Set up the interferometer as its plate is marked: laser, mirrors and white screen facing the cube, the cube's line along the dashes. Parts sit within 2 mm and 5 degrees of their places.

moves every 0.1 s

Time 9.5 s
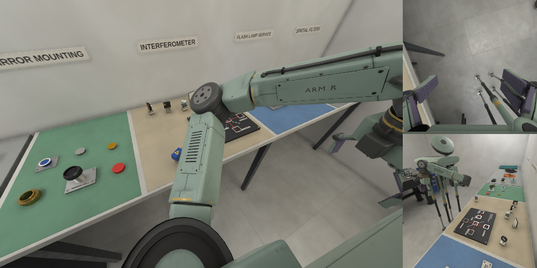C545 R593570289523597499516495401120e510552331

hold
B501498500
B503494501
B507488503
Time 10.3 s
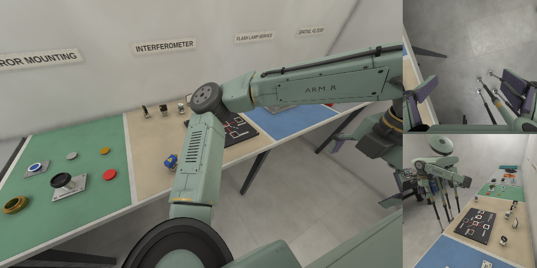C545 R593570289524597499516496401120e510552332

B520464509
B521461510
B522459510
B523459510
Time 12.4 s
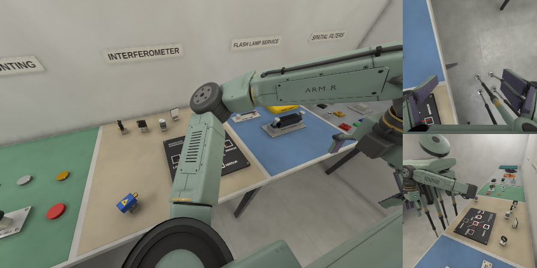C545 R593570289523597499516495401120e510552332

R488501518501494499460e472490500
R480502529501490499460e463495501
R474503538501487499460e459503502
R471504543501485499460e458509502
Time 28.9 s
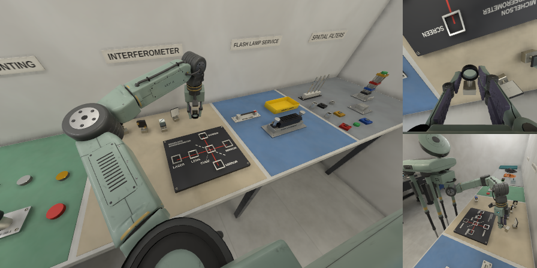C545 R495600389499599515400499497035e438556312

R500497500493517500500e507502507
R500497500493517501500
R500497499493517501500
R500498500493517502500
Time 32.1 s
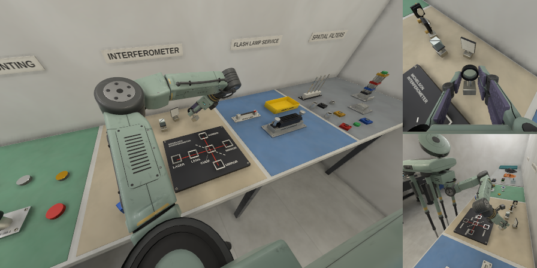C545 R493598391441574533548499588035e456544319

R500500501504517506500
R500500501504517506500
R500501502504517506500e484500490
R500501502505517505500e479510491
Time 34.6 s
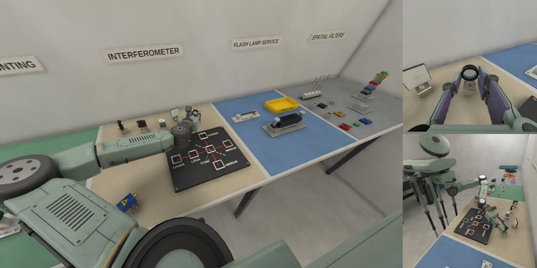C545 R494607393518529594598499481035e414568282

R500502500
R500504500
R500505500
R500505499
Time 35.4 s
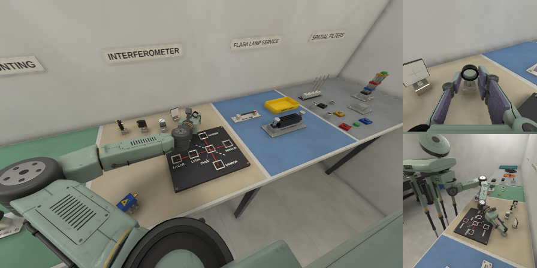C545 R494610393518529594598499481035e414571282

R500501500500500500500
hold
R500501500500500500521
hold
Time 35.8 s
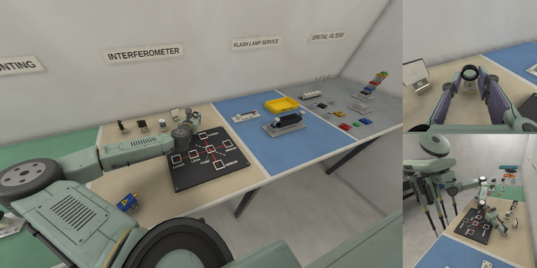C545 R494610393518528594598499481036e413571282

hold
hold
hold
hold
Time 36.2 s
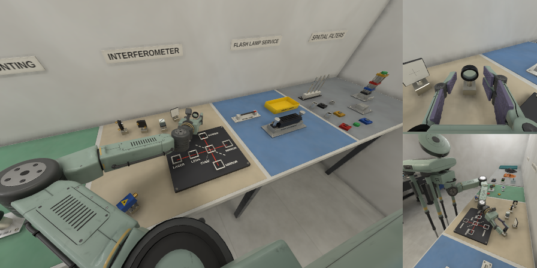C545 R494610393518528594598499481056e414571282

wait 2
R500491500
R500480500
R500467500
R500459500499500500488
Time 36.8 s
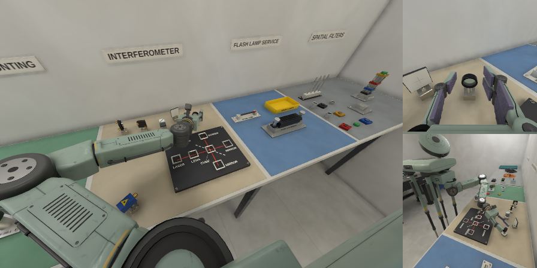C545 R494604393518529594598499481056e414564281

R500461501497496500500
R500470502495490501500e515462508
R500482502493487501500e515482517
R500492502491485500500e512500524
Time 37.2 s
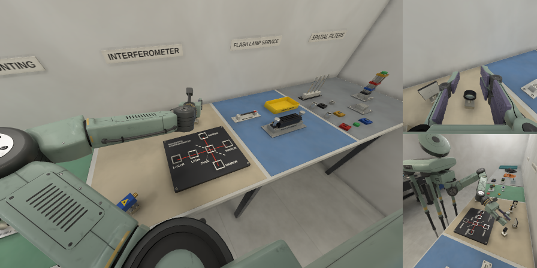C545 R494589394509534594600499491044e419549283

R499498502490484500500e512511529
R500501502490483500500e515505530
R500501501491483499500
R500500501491483498500e520499528
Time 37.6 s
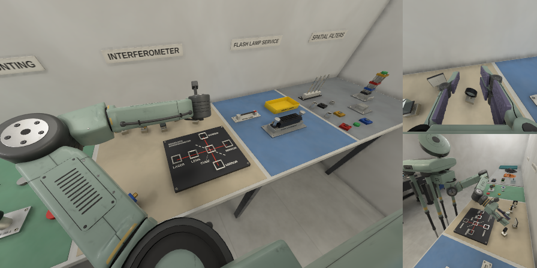C545 R494588394488547587599499515044e426550295

R500501502491484498500e519509529
R500503502490484497500
R500503502491484497500
R501502501492483496500
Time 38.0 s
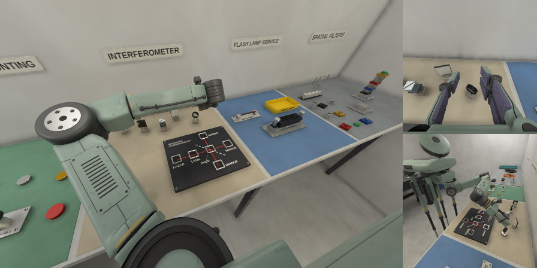C545 R494589395468561573591499541044e435551306

R501502501492483496500
R500502501492484495500
R500503501492484495500e520496515
R501503501493484494500
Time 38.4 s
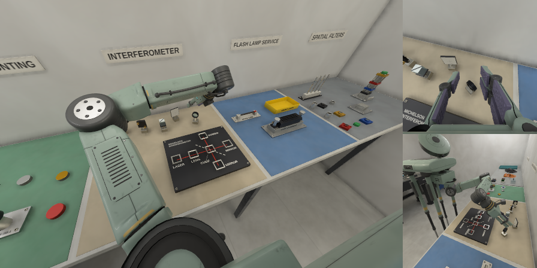C545 R494590396457572555578499562044e444550314

R501503501494484494500e519498513
R501504501494484493500
R501503502494484493500
R501503502494484493500
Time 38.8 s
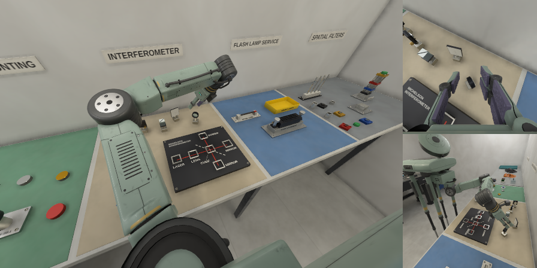C545 R495591396453581537561499580044e451551320

R501503501495484492500e514499508
R501503501496484492500e513493505
R501503501496484492500
R501503501496484491500e510502506
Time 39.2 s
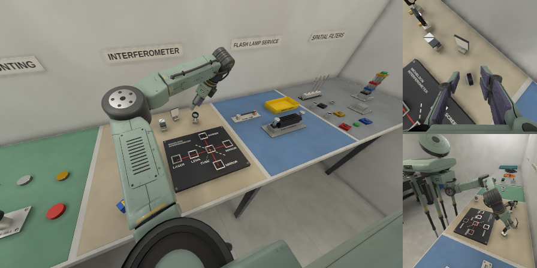C545 R495593397457588519539499592044e457551323

R502504501497485491500
R501502501498487493500e505500502
R501502501499490495500e505495501
R501501501500493496500
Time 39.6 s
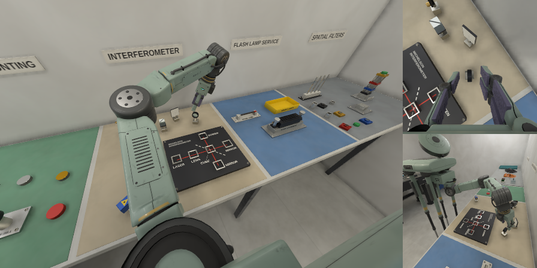C545 R496594397464593508520499598044e460550324

Re501497500
R499500500500499499500
R499500500
hold
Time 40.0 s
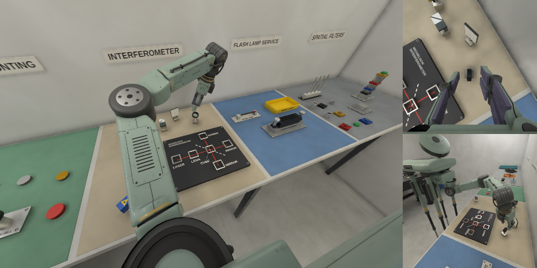C545 R496594397466594507517499599044e460550324

hold
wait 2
R500509500
R500519500500500500482
R500528500
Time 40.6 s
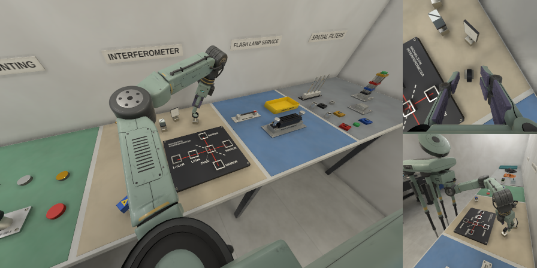C545 R496598397466594507517499598044e459552324

R500530500500501500500e494512501
R499525499e495508500
R500516500
R500508500
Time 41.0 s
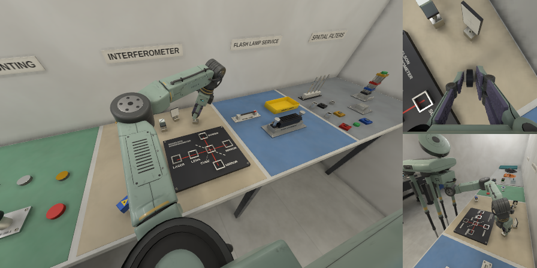C545 R495608397466594507518499598026e457556324

hold
hold
R500500500500500500474
R500500500
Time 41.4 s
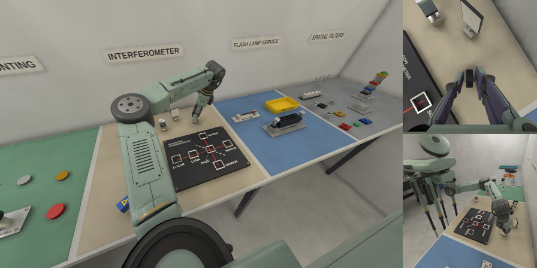C545 R495609397466594507518499598025e457556325

hold
hold
hold
hold
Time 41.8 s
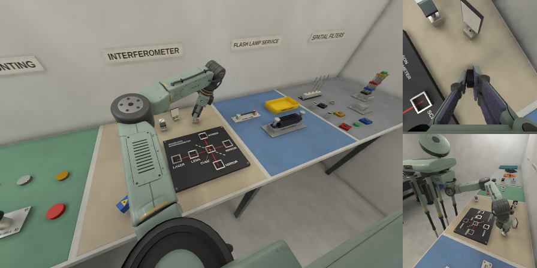C545 R495609397466594507518499598012e457556324

hold
hold
hold
hold
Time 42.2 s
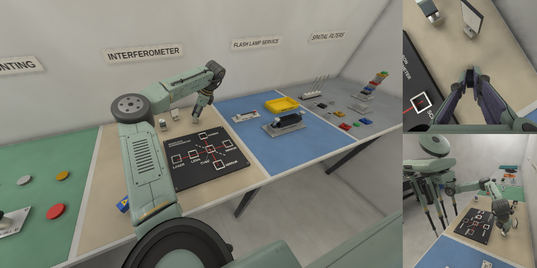C545 R495609397466594507518499598011e457556324

R500491500
R500481500500501500500
R500471499500506500500
R500466496500511500500
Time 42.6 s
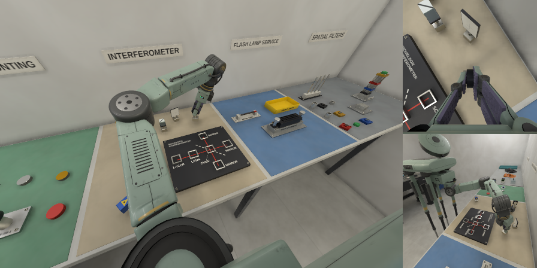C545 R495602397466594509522499598011e457553324

R500471486500515500500e487483487
R499480475500517500500e477485481
R499490464500518500500e470491477
R499496458499518500500e467496475
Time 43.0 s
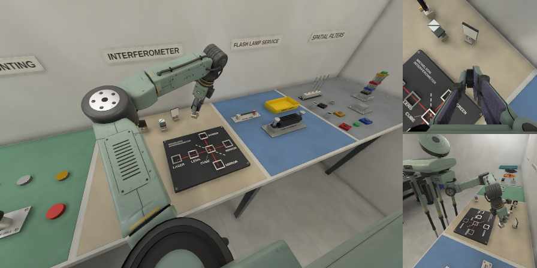C545 R495593387469593518545498589011e448547316

R499499455499518500500e468498474
R499500454499518500500e469500473
R499500453499518500500e470502472
R499500453499517499500e473504472
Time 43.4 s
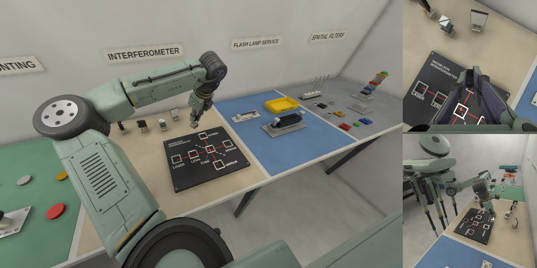C545 R495592367474593525568498574011e434547304

R499501453499517499500e474506472
R499501453499518500500e475508472
R499501454499518500500e477510473
R499504457499518500500e479514475
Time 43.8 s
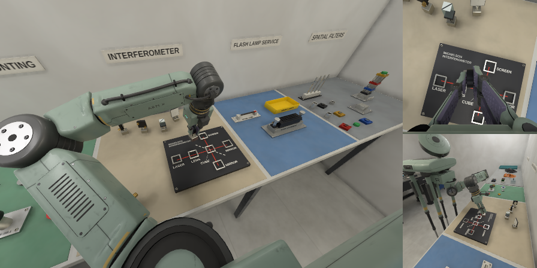C545 R494593347482593531585498553011e423550292

R499511469499516500500e484518482
R500518483499513500500e488518488
R500520493499508500500
R500516498
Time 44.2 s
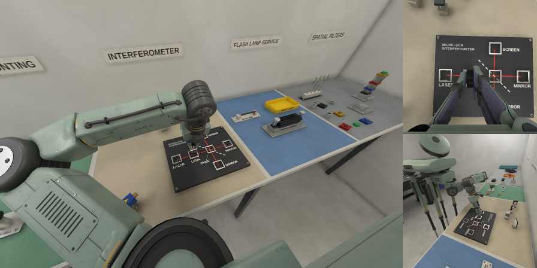C545 R494599338488594533593499536011e418557286

R500509500
R501503500
hold
hold
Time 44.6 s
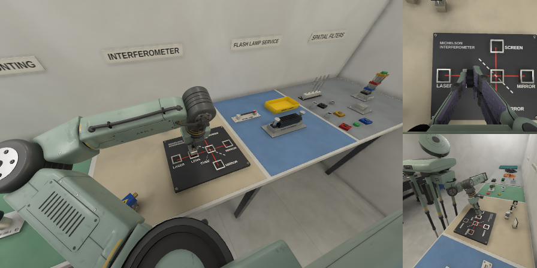C545 R494602338488594533593499536011e418559286

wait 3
R500504499
R501509499500501500500
R501510500
R501509500
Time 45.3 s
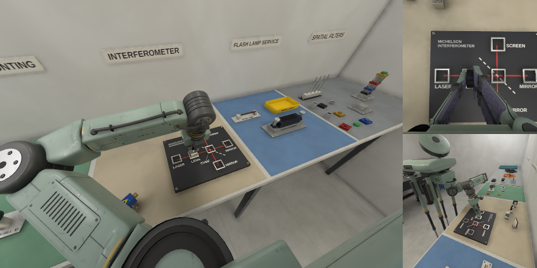C545 R494604338488594533594499535011e417560286

hold
R500504501
hold
hold
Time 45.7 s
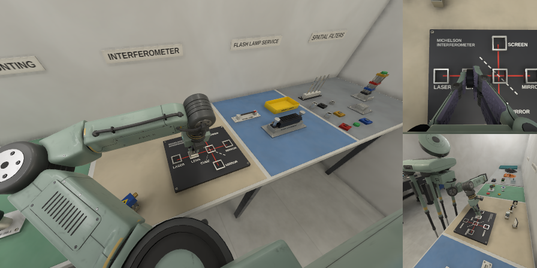C545 R494606338488594533594499535011e417561286

hold
R501500500500500499512
hold
hold
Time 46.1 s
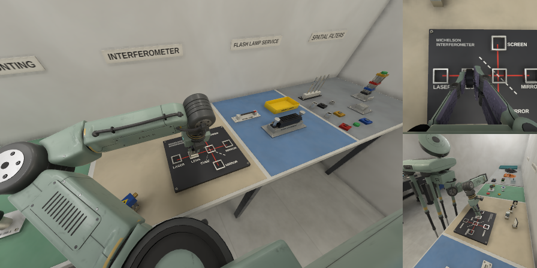C545 R494606338489594533594499535019e417561286

hold
hold
hold
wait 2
R500491500
